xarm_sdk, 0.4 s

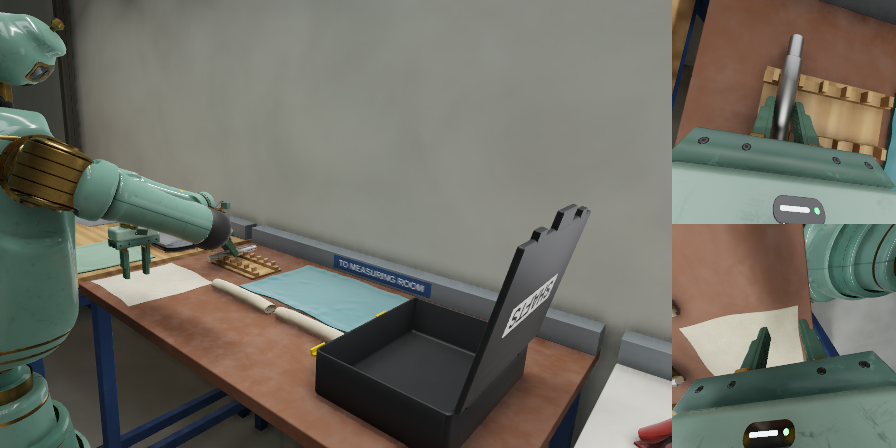R 322 27 88, -1 -1 -100, -100 0 1, 41. L 698 128 40, 57 1 -82, 0 -100 -1, 26. Base. Camera -206 -1066 509, 75 62 -24, 65 -76 4
right.set_servo_cartesian([322.4, 27.4, 87.6, 179.6, -0.4, -89.9])
right.set_gripper_position(313)
left.set_servo_cartesian([697.7, 128.3, 39.5, -179.4, -34.8, -0.4])
left.set_gripper_position(198)
base.move(0.0, 0.0, 0.0)

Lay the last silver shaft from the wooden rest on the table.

right.set_servo_cartesian([323.0, 27.3, 87.3, 179.6, -0.4, -89.9])
left.set_servo_cartesian([695.3, 128.2, 56.0, -179.5, -34.8, -0.6])
left.set_gripper_position(119)
base.move(0.0, 0.1, 0.0)
